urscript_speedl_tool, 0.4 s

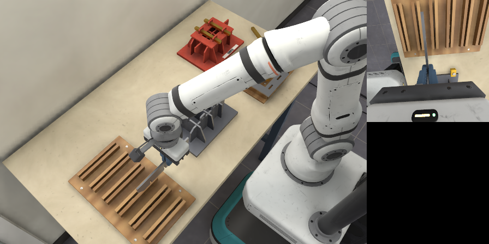R -44 797 384, 0 100 0, -76 0 66, 5. Camera 928, 0 85 53, 100 0 0

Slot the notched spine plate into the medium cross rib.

speedl(in_tool([-0.221, 0.058, -0.056, 0.00, 0.00, 0.00]), a=5)
rq_move(255)
